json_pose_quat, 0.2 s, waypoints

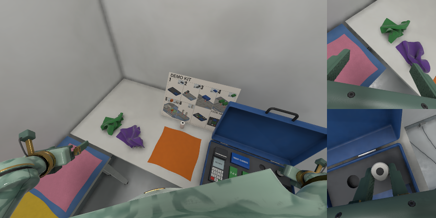R 121 -618 80, 34 -33 -88, -68 -73 1, 27. L 353 298 278, 67 0 -74, -1 -100 -1, 110. Base. Head -12 52. Camera 95 -15 749, 61 -12 -78, -20 -98 0
{"right": {"position": [0.121, -0.618, 0.080], "rotation": [0.092, 0.902, -0.356, 0.227], "gripper": 0.027}, "left": {"position": [0.353, 0.298, 0.278], "rotation": [0.002, -0.934, 0.004, -0.357], "gripper": 0.110}, "base": [0.000, 0.000, 0.000], "head": [-0.201, 0.900]}

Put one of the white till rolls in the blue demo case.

{"right": {"position": [0.121, -0.619, 0.078], "gripper": 0.023}}
